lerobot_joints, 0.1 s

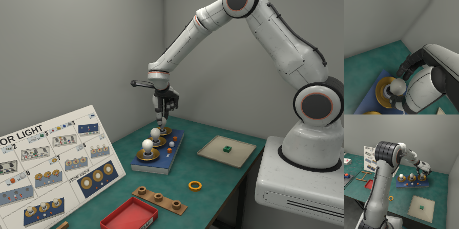R joints 12 37 97 -66 48 91, 673 -239 112, 1 0 -100, 25 -97 0, 53, tips 22 29 177, 33 102 178, 9 103 178, -14 57 85, -31 57 78. Torso joints 576. Base. Camera 151 775 594, 39 -84 -37, -91 -41 -1
{"j1.pos": 11.8, "j2.pos": 36.6, "j3.pos": 96.8, "j4.pos": -66.4, "j5.pos": 48.2, "j6.pos": 91.5, "grip.pos": 39, "thumb_x.pos": 21.8, "thumb_y.pos": 28.9, "thumb_z.pos": 176.5, "index_x.pos": 33.0, "index_y.pos": 102.3, "index_z.pos": 177.9, "middle_x.pos": 8.9, "middle_y.pos": 103.2, "middle_z.pos": 177.6, "ring_x.pos": -13.7, "ring_y.pos": 56.8, "ring_z.pos": 85.4, "little_x.pos": -30.9, "little_y.pos": 57.4, "little_z.pos": 77.7, "t1.pos": 576.1, "forward.pos": 0.0, "left.pos": 0.0, "turn_left.pos": 0.0}

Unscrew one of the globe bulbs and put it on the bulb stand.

{"j1.pos": 9.7, "j2.pos": 43.6, "j3.pos": 84.3, "j4.pos": -63.4, "j5.pos": 70.7, "j6.pos": 95.2, "grip.pos": 39, "thumb_x.pos": 22.0, "thumb_y.pos": 29.3, "thumb_z.pos": 176.7, "index_x.pos": 34.0, "index_y.pos": 103.6, "index_z.pos": 177.6, "middle_x.pos": 8.9, "middle_y.pos": 104.5, "middle_z.pos": 177.8, "ring_x.pos": -13.7, "ring_y.pos": 56.8, "ring_z.pos": 91.4, "little_x.pos": -29.9, "little_y.pos": 55.4, "little_z.pos": 83.7, "t1.pos": 576.1, "forward.pos": -0.1, "left.pos": -0.2, "turn_left.pos": 0.0}
